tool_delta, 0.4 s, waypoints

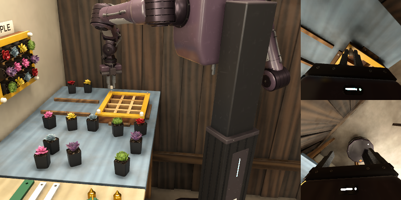R 398 439 1373, 0 100 0, 76 0 -65, 110. L -204 526 1405, 0 100 0, 91 0 42, 17. Base. Camera 1411, 1 40 92, 100 -2 0

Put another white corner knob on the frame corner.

R500500500 L499499514500500500483
